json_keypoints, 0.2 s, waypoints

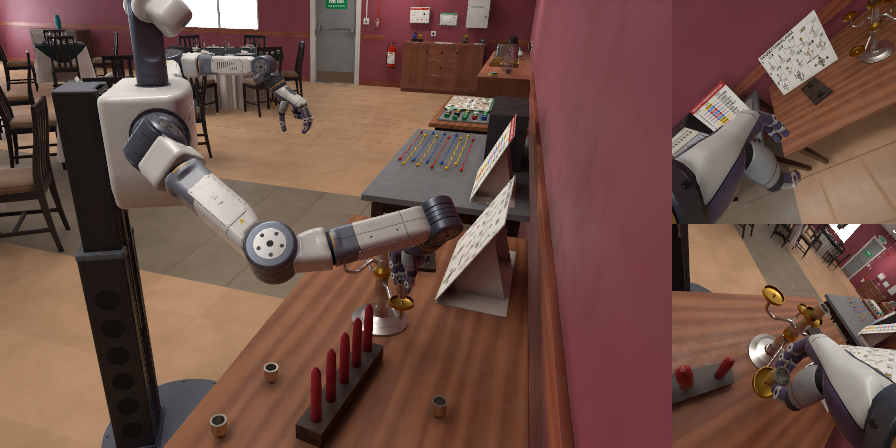R 575 -356 197, 0 0 -100, -9 100 0, 22, tips 15 28 124, 24 65 125, 6 64 125, -10 43 56, -22 42 51. L 430 400 373, 0 0 -100, -91 42 0, 55, tips 15 -12 125, 24 -82 125, 6 -82 126, -10 -40 66, -21 -39 59. Base. Camera 223 -1291 769, 19 90 -40, 98 -20 2
{"right": {"points": [575.1, -355.9, 317.2, 576.9, -376.5, 197.2, 573.3, -335.1, 197.2], "thumb": [15.5, 27.8, 123.6], "index": [24.5, 64.6, 125.1], "middle": [6.1, 64.0, 124.6], "ring": [-10.0, 43.1, 55.8], "little": [-21.8, 42.1, 50.8]}, "left": {"points": [429.7, 399.4, 493.1, 395.6, 415.5, 373.1, 463.7, 383.6, 373.1], "thumb": [14.7, -12.1, 124.7], "index": [24.1, -82.2, 125.4], "middle": [6.4, -82.4, 125.6], "ring": [-10.2, -40.4, 66.0], "little": [-21.2, -39.4, 59.2]}, "base": [0.0, 0.0, 0.000]}

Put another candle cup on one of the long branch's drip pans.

{"right": {"points": [575.0, -355.8, 307.2, 576.2, -369.1, 187.2, 574.0, -342.6, 187.2], "thumb": [17.5, 43.6, 119.0], "index": [22.4, 55.4, 122.7], "middle": [6.0, 57.5, 122.2], "ring": [-10.3, 42.6, 56.0], "little": [-21.4, 42.0, 51.1]}, "left": {"points": [429.2, 399.5, 493.1, 395.2, 415.6, 373.1, 463.4, 383.6, 373.1], "thumb": [14.6, -12.1, 124.8], "ring": [-10.3, -40.3, 66.0], "little": [-21.6, -39.4, 58.5]}}
